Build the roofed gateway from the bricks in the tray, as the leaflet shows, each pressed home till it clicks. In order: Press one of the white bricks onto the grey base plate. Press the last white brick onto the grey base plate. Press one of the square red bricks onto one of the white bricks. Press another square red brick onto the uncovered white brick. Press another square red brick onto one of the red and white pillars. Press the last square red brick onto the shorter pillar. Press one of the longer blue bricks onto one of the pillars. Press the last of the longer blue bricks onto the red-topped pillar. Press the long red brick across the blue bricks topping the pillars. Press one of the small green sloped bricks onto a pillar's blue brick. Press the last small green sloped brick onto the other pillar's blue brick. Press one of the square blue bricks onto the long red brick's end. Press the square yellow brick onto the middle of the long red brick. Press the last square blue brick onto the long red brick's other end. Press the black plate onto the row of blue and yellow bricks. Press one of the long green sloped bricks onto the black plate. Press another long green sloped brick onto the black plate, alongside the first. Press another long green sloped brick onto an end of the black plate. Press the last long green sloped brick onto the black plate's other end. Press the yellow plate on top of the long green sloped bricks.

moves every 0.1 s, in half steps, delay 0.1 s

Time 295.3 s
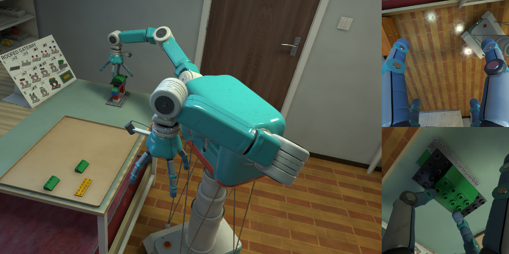C534 R419693660500600500483500402039t500472625i595500610m500525624r409500613e485624636 L498630392501600500454500589126t500573623i573500623m500427623r427500623e566601383

R503486501t500499497m500506498
Rt500499500m500502500
Rt500501502
R500498500m500498501
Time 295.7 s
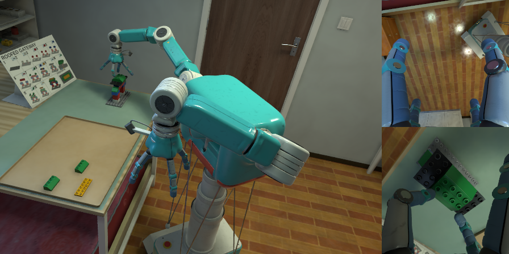C534 R419691660500600500483500402046t500471622i595500610m500530623r409500613e485623635 L498630392501600500454500589126t500573623i573500623m500427623r427500623e565601383

R499494498t500494501i501500499m500505500r495500496
R501480483t500485500m500514500
R500466464t500477500m500522500
R498468431t500475500m500526500
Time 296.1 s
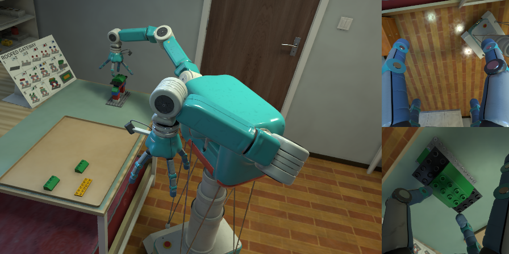C534 R419689658500600500483500402061t500462623i596500609m500537624r405500610e486622635 L498630392501600500454500589126t500573623i573500623m500427623r427500623e565601383

R496480402
R497492379
R497498368500502500500
R497504366
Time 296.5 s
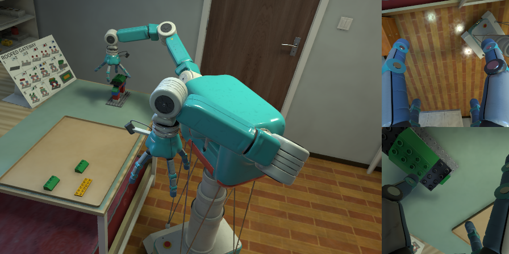C534 R418686635500600501482501402104t500441624i596500609m500559624r404500609e489617634 L498630392501600500454500589126t500573623i573500623m500427623r427500623e565601383

R497508366
R496514364
R496518364498502501500
R497522366
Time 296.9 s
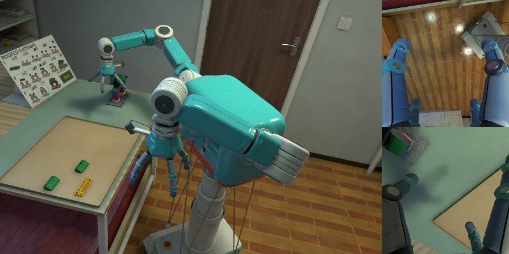C534 R417688606500600501482501402105t500441624i596500609m500559623r404500609e484622634 L498630392501600500454500589126t500573623i573500623m500427623r427500623e566601383

R497524368
R497526368
R497526368
R497526366500502500500
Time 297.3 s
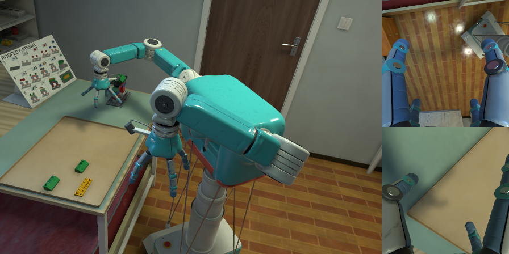C534 R416694578500600501481501402105t500441624i596500609m500559623r404500609e471639629 L498630392501600500454500589126t500573623i573500623m500427623r427500623e566601383

R497524368
R497524368e436552412
R497524368e441540402
R499526367
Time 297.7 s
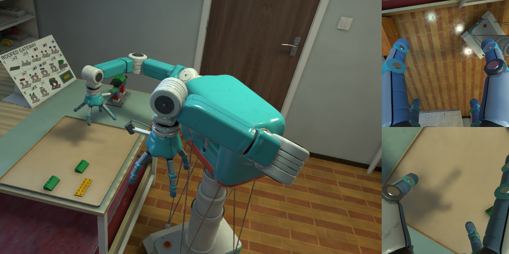C534 R415699549500600501480501402105t500441624i596500609m500559623r404500609e455653612 L498630392501600500454500589126t500573623i573500623m500427623r427500623e566601383

R499526367498502501500
R498524370
R497526372
R499528384
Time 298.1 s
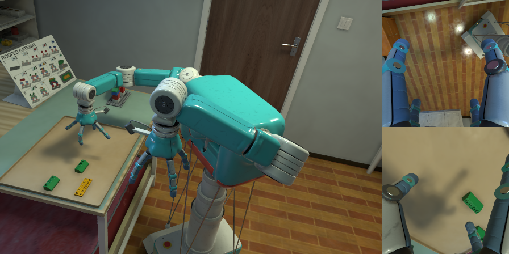C534 R415705520501600500479501402105t500441624i596500609m500559623r404500609e446660589 L498630392501600500454500589126t500573623i573500623m500427623r427500623e566601383

R498530401
R498526427499502503500
R500520449
R502508476
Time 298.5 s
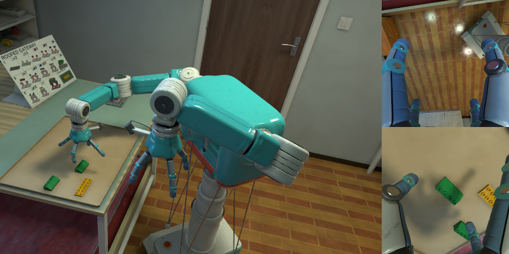C534 R414712501500600500478500402105t500441624i596500609m500559623r404500609e444664568 L498630392501600500454500589126t500573623i573500623m500427623r427500623e565601383

R502500493
hold
hold
R501530502t500505500m500497500
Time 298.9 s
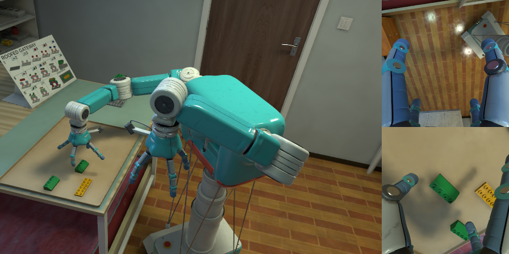C534 R414713499500600500478500402105t500441624i596500609m500559623r404500609e444665565 L498630392501600500454500589126t500573623i573500623m500427623r427500623e565601383

R501560502t500513500m500489500
R503564501m500489500
R502546499m500489500
R503528501t500503500m500489500
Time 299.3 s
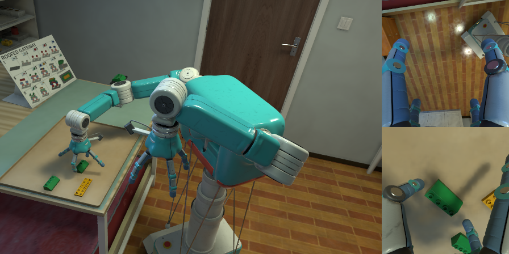C534 R414724499500600500478500402084t500452624i596500609m500550623r404500609e446669564 L498630392501600500454500589126t500573623i573500623m500427623r427500623e565601383

R501514502t500503500m500489500
Rt500504500m500488500
R502500499t500506500m500488500
Rt500511500m500489500
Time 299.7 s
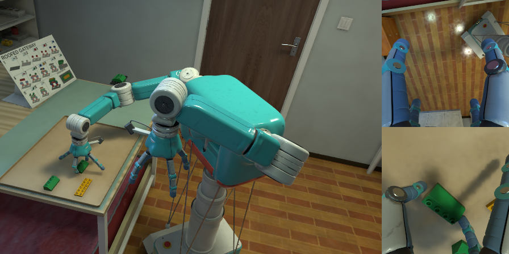C534 R414727499500600500478500402068t500456624i596500609m500538624r404500609e446671564 L498630392501600500454500589126t500573623i573500623m500427623r427500623e565601383

Rt500512500m500494500
R501492502t500506498m500490497
R501472502t500516494i497500503m500472488r502500502
R502448506500502500500t500527489i495500504m500458476r505500504
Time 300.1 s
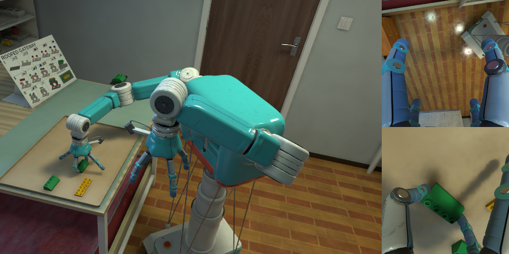C534 R414727499500600500478500402059t500461624i596500609m500534624r404500609e446671564 L498630392501600500454500589126t500573623i573500623m500427623r427500623e565601383

R502430531500508500500t500531487i495500504m500458474r507500505e489466535
R504428562500516500500t500532487i495500504m500458475r506500505
R505440595500526500500i495500504r505500504
R506454616500534500500i495500504r506500504
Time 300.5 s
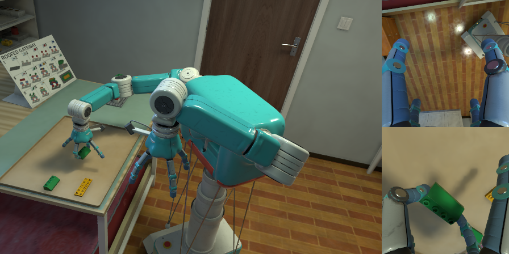C534 R414713508500600500470500405057t500462623i590500613m500532622r410500614e444665572 L498630392501600500454500589126t500573623i573500623m500427623r427500623e565601383

R507460626500536500500i494500504r505500503
R507462626499536498500
R507462625499536498500r504500503
R505462627502538499500i497500502r505500503
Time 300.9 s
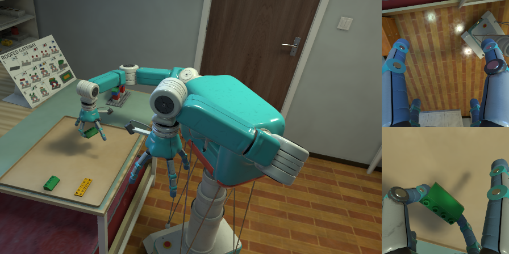C534 R415705535500600499445499416057t500462623i584500618m500532622r416500618e448661596 L498630392501600500454500589126t500573623i573500623m500427623r427500623e565601383

R507464626502536499500i496500502r504500502
R507462626500536500500i497500502r500500499e558442594
R505462627500536500500r501500500
R505462625500536500500i498500501r503500501
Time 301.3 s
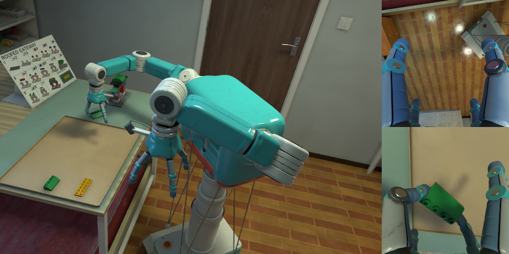C534 R416697562499600500425499434057t500462623i581500620m500532622r420500620e459651618 L498630392501600500454500589126t500573623i573500623m500427623r427500623e565601383

R507464625500536500500i500500499r505500502
R507464626500536500500
R506464629502536499500i499500500
R506468629502536499500i496500502
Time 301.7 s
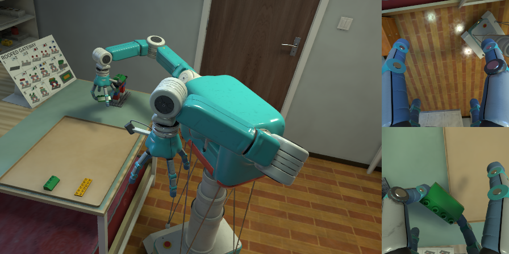C534 R418690589499600500410499457057t500462623i580500620m500532622r424500621e474635632 L498630392501600500454500589126t500573623i573500623m500427623r427500623e565601383

R506476629500538500500
R507482631500538500500
R507490631500536500500
R506496629502536499500
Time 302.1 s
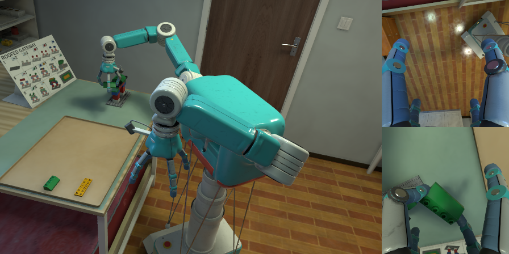C534 R419686617500600500401500483057t500462623i576500622m500532622r424500621e487618634 L498630392501600500454500589126t500573623i573500623m500427623r427500623e565601383

R507502618502536499500
R507506601501534502500
R506510580501528502500
R505512558502520499500
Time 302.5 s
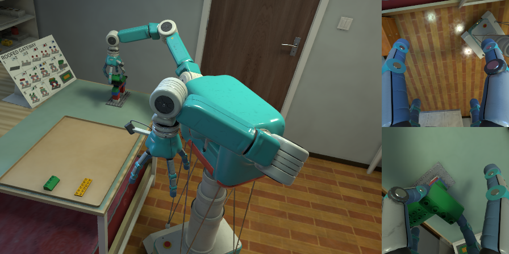C534 R420687641499600500400499509057t500462623i576500622m500532622r424500621e490615633 L498630392501600500454500589126t500573623i573500623m500427623r427500623e565601383

R501508529502512499500
hold
R503498501
hold
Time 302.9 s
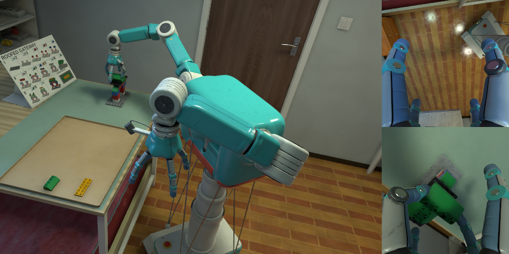C534 R420689646500600501401499517057t500462623i576500622m500532622r424500621e489616634 L498630392501600500454500589126t500573623i573500623m500427623r427500623e565601383

Ri507500496r494500497
Ri515500491r484500490
Ri516500490r484500490
Ri514500490r485500489
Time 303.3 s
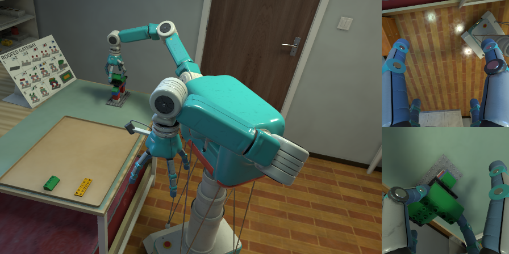C534 R420689647500600501401499517057t500462623i585500617m500532622r415500617e489616634 L498630392501600500454500589126t500573623i573500623m500427623r427500623e565601383

Ri511500491r489500492
hold
Ri504500496
hold
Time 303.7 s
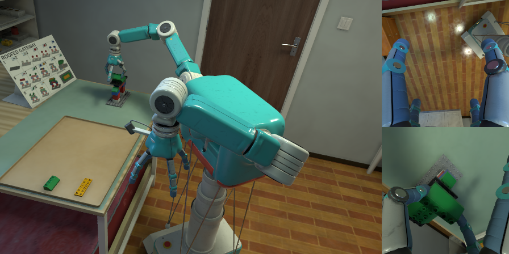C534 R420689647500600501401499517057t500462623i598500607m500532622r402500607e489616634 L498630392501600500454500589126t500573623i573500623m500427623r427500623e565601383

hold
hold
R503516503497500499500
R504532505
R503530503
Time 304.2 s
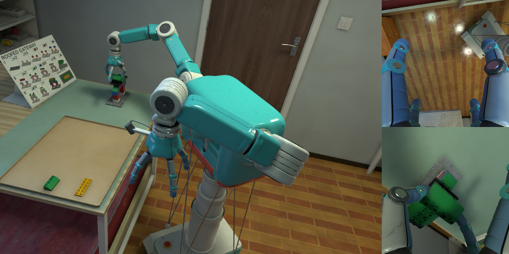C534 R420691647500600500401500516057t500462623i598500606m500532622r402500606e489617634 L498630392501600500454500589126t500573623i573500623m500427623r427500623e565601383

R503514501
R502504499
hold
hold
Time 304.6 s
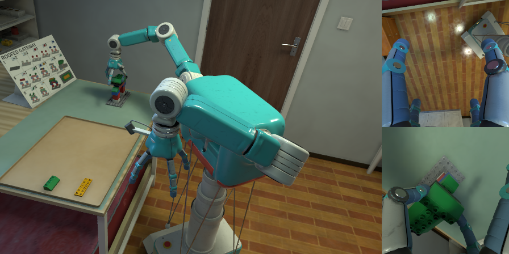C534 R420695647500600500401500517057t500462623i598500606m500532622r402500606e488618634 L498630392501600500454500589126t500573623i573500623m500427623r427500623e565601383

hold
R501498504499502498500
R502500506
R501502504
R501502502
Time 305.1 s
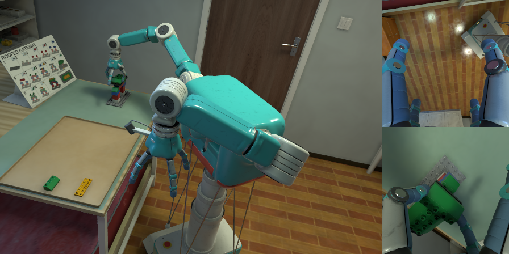C534 R420695648501600499402501517057t500462623i598500606m500532622r402500606e488619634 L498630392501600500454500589126t500573623i573500623m500427623r427500623e565601383

R500504500
R501506502
R503508501
R502512499
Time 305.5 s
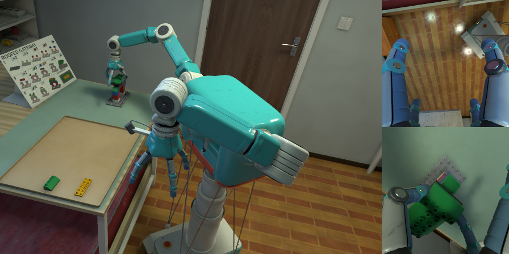C534 R420697648501600499402501517057t500462623i598500606m500532622r402500606e487620635 L498630392501600500454500589126t500573623i573500623m500427623r427500623e565601383

R503518501499500498500
R503526501
R503530501
R503532501
